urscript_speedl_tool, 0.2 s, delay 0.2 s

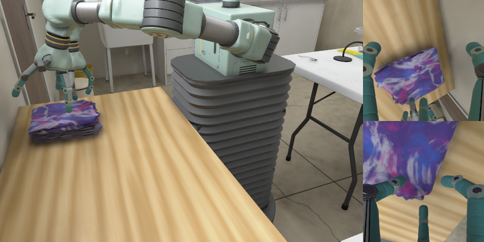R -381 412 952, -1 100 -10, -18 9 98, 66, tips 0 -41 147, 35 21 147, -35 20 147. L -385 334 756, -34 94 -7, -80 -32 -51, 142, tips 0 82 146, 71 -41 147, -71 -41 146. Base. Camera 509, 0 49 87, 100 0 0

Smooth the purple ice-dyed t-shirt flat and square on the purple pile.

speedl(in_tool([-0.011, -0.003, 0.010, -0.02, -0.05, -0.15]), a=5) # right
rq_move(137) # right
set_thumb([0.000, 0.000, 0.000]) # right
set_index([0.000, 0.000, 0.000]) # right
set_middle([0.000, 0.000, 0.000]) # right
speedl(in_tool([0.000, 0.000, 0.000, 0.00, 0.00, 0.00]), a=5) # left
rq_move(0) # left
set_thumb([0.000, 0.000, 0.000]) # left
set_index([0.000, 0.000, 0.000]) # left
set_middle([0.000, 0.000, 0.000]) # left
set_base([0.000, 0.000, 0.00])
